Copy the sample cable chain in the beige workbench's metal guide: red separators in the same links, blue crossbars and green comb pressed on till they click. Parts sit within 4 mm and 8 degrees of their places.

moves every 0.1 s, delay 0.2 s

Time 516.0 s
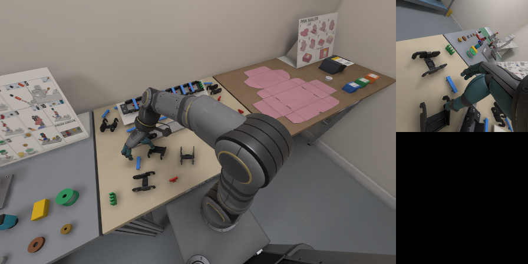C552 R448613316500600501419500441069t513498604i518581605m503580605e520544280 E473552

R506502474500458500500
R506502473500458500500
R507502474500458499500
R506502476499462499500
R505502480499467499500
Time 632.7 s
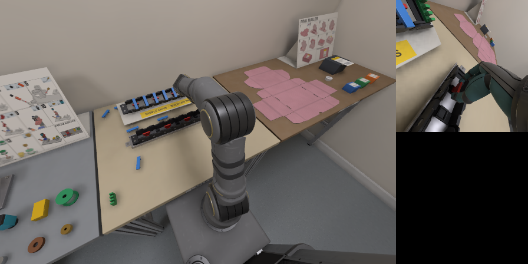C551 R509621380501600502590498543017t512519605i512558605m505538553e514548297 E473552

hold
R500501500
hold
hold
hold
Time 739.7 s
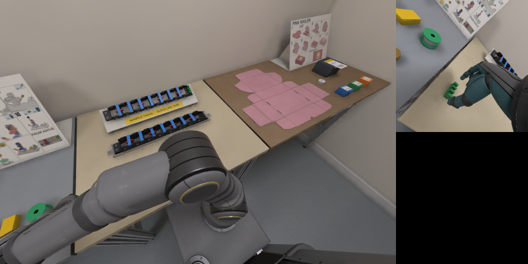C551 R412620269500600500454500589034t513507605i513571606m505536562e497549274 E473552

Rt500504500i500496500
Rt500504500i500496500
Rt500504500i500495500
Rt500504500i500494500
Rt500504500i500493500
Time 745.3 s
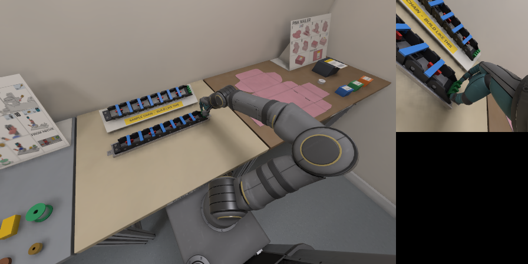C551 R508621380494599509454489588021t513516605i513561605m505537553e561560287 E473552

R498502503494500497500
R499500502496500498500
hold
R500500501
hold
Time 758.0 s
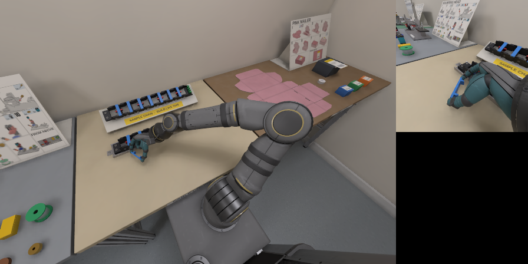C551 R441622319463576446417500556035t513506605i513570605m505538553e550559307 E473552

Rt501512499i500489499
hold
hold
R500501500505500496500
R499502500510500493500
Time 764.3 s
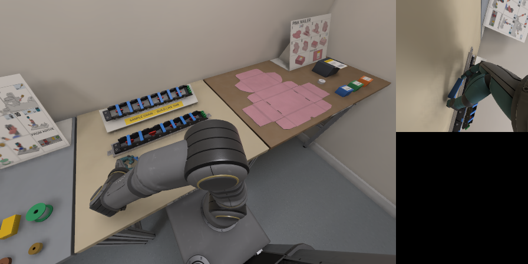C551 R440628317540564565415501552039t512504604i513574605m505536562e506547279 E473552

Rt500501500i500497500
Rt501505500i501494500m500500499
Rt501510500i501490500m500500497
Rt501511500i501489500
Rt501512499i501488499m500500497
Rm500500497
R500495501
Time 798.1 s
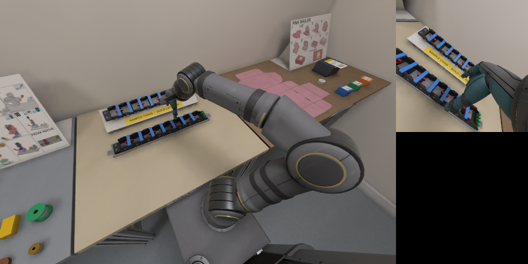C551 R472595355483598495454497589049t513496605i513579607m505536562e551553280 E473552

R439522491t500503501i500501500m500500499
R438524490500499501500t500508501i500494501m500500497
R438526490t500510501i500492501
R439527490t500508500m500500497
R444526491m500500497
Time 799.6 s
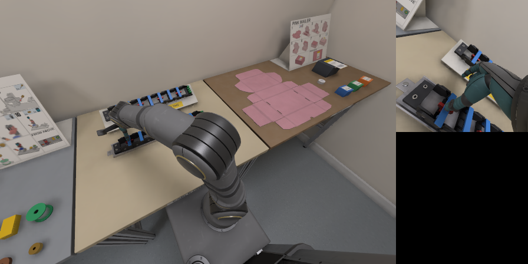C551 R421617345482598494453497588049t513497605i513581606m505537562e503547282 E473552

Rt499502500
Rt499501500
hold
hold
R500504501t499497500i500503500
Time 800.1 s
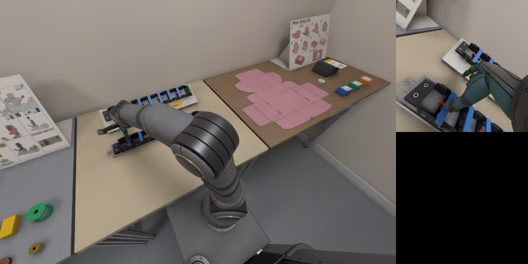C551 R421618345483598492452499588048t513498604i513581606m505537562e502547283 E473552

R501491501t499491499i500508499
R505476502t499488497i500507498
R512461503t499489497
R527454502t500497499
R541454502
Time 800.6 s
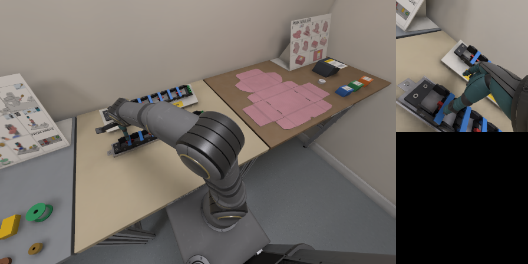C551 R423615347484598494453498588059t512490603i513586605m505537562e506548284 E473552

R553459502
R559465503e564502503
R557475502e559507502
R550483502e550509500
R538490501
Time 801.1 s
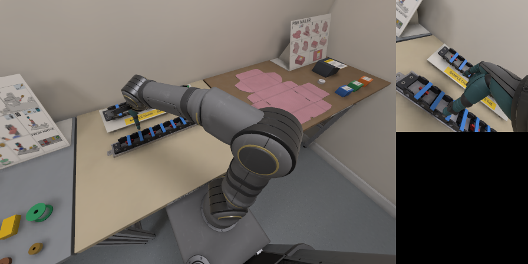C551 R441596346482598495453496588060t512489603i513586605m505537562e526544282 E473552

R527493501
R515496501
hold
R502500501
hold
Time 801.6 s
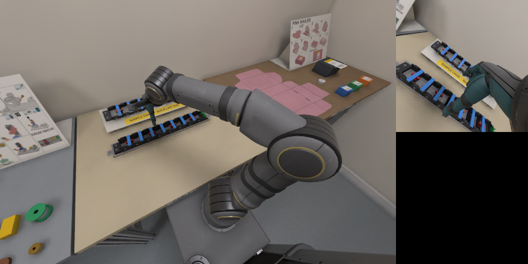C551 R454592346483598495453496588060t512489603i513586605m505537562e542548282 E473552

hold
hold
hold
hold
hold
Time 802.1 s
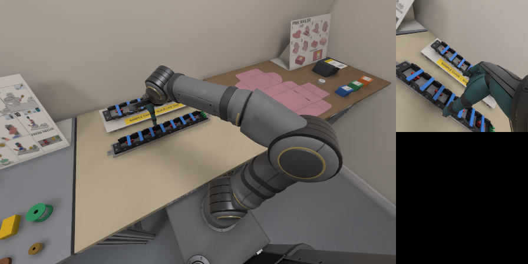C551 R455592346483598495453496588060t512489603i513586605m505537562e542548282 E473552

hold
hold
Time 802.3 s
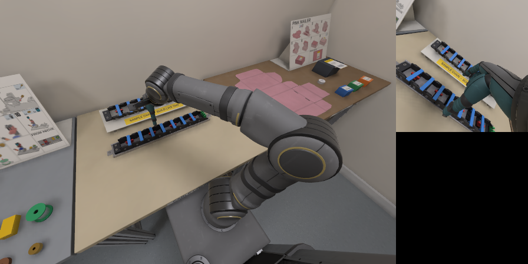C551 R455592346483598495453496588060t512489603i513586605m505537562e542548282 E473552

hold
hold
hold
hold
hold
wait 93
done
